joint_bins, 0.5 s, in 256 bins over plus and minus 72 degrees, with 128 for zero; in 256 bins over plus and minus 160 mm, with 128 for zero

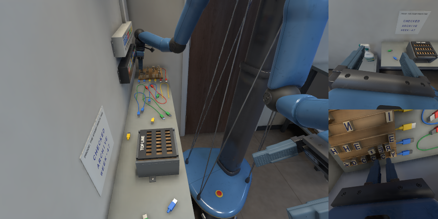R joints 66 19 81 7 -99 -43, 299 -636 80, 11 4 -99, 36 93 8, 18. L joints 67 2 119 67 -101 109, 402 455 292, 84 -33 -42, -43 -89 -16, 94. Torso joints 803. Base. Camera 620 515 552, -32 -74 -59, -91 42 -3

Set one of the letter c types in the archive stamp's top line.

127 129 119 128 135 128 50 128 128 128 128 128 128 255 128 128 128 128
